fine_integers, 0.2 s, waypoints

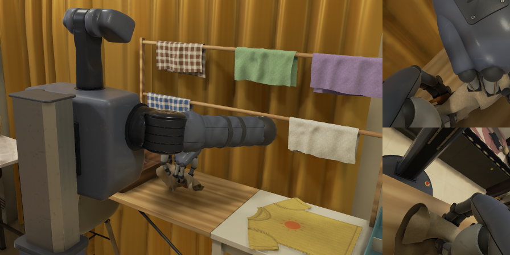R 442 -97 97, 10 9 -99, -91 41 -5, 11, tips 16 37 123, 23 63 125, 7 64 125, -10 42 60, -21 41 54. L 483 -11 97, 0 -13 -99, -91 42 -5, 12, tips 16 -36 123, 24 -62 125, 6 -64 125, -10 -43 56, -22 -42 51. Base. Camera -715 -689 680, 86 43 -28, 46 -89 4
44247,-9748,9662,-16395,25284,309,1141,1563,3675,12304,2337,6272,12503,661,6361,12480,-990,4179,5971,-2134,4083,5399,48257,-1083,9654,16498,-25820,1621,1151,1577,-3650,12293,2367,-6248,12487,635,-6352,12458,-1020,-4309,5587,-2201,-4174,5072,0,0,0

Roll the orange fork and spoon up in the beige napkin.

44226,-7512,10662,-14926,26167,208,0,1558,4062,12154,2317,6094,12466,634,6175,12398,-1000,4180,5913,-2135,3996,5393,49581,719,10654,15045,-26636,1560,30,1595,-4381,12074,2316,-5871,12385,600,-5913,12343,-979,-4197,5626,-2117,-4062,5189,-2,1,-5
